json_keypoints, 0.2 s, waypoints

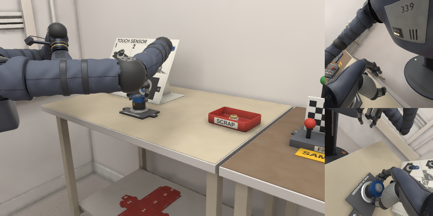R 556 -75 916, 0 1 -100, -43 90 1, 51, tips 15 14 124, 24 80 125, 7 79 126, -10 40 66, -22 39 60. L 295 32 975, 0 -1 -100, 25 97 -1, 39, tips 15 -20 125, 24 -74 126, 6 -74 125, -10 -40 66, -21 -39 60. Base. Camera 30 -1017 1209, 53 79 -30, 82 -57 -3
{"right": {"points": [556.7, -76.1, 1035.5, 571.5, -107.2, 915.3, 541.4, -43.3, 915.8], "thumb": [14.8, 13.8, 124.4], "index": [24.0, 79.6, 125.4], "middle": [6.6, 79.3, 125.5], "ring": [-10.0, 40.4, 66.2], "little": [-21.5, 39.3, 59.6]}, "left": {"points": [294.7, 32.8, 1094.6, 302.2, 60.6, 974.5, 287.5, 3.6, 974.8], "thumb": [14.8, -19.7, 124.6], "index": [23.5, -73.6, 125.6], "middle": [6.5, -73.6, 125.0], "ring": [-10.1, -40.4, 66.1], "little": [-21.1, -39.2, 59.6]}, "base": [0.0, 0.0, 0.000]}

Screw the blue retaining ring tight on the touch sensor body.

{"right": {"points": [557.2, -75.0, 1035.4, 578.5, -96.7, 915.3, 534.7, -54.0, 915.4], "thumb": [14.8, 18.8, 124.4], "index": [24.0, 74.6, 125.5], "middle": [6.6, 74.3, 125.5], "ring": [-10.0, 40.4, 66.3], "little": [-21.4, 39.5, 59.3]}, "left": {"points": [295.0, 32.7, 1094.6, 302.4, 60.4, 974.4, 287.7, 3.5, 974.8], "thumb": [14.7, -19.8, 124.6], "middle": [6.4, -74.4, 125.6], "ring": [-10.2, -40.6, 65.8], "little": [-21.6, -39.2, 59.7]}}
